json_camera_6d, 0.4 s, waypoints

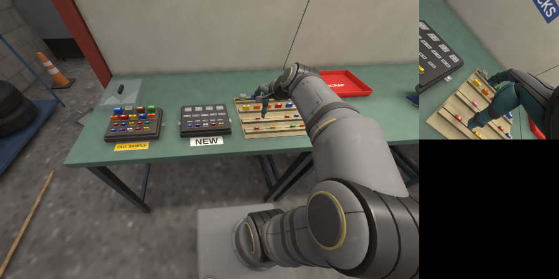R 187 -127 582, -1 54 84, -9 -84 54, 81, tips 13 -9 104, 20 87 105, 5 88 105. Base. Camera 505, 0 -62 -78
{"arm": {"position": [0.187, -0.127, 0.582], "rotation": [-0.996, 0.072, -0.056, -0.091, -0.840, 0.535], "gripper": 0.081, "thumb": [0.013, -0.009, 0.104], "index": [0.020, 0.087, 0.105], "middle": [0.005, 0.088, 0.105]}, "base": [0.000, 0.000, 0.000]}

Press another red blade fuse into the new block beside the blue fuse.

{"arm": {"position": [0.195, -0.107, 0.587], "rotation": [-0.996, 0.072, -0.056, -0.091, -0.839, 0.536], "gripper": 0.046, "thumb": [0.013, 0.012, 0.105], "index": [0.020, 0.067, 0.106], "middle": [0.005, 0.067, 0.105]}, "base": [0.000, 0.000, 0.000]}
